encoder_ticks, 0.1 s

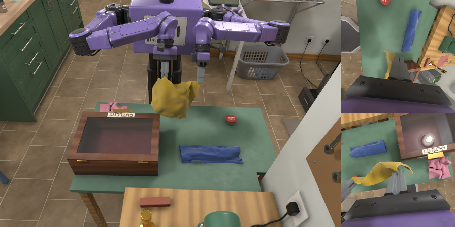R joints 93 21 103 123 -55 -133 -34, 389 3 288, 41 0 -91, 0 -100 0, 2. L joints 102 61 95 143 -62 -112 29, 386 158 270, 41 0 -91, 91 1 41, 2. Torso joints 834. Base. Camera 1200 9 931, -68 2 -73, -1 100 4
3111,2287,3224,3444,1424,538,1665,2,3204,2738,3133,3675,1346,776,2377,2,834,0,0,2048

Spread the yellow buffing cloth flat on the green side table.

3107,2260,3219,3413,1410,540,1656,0,3191,2777,3138,3672,1332,788,2329,5,834,0,0,2048
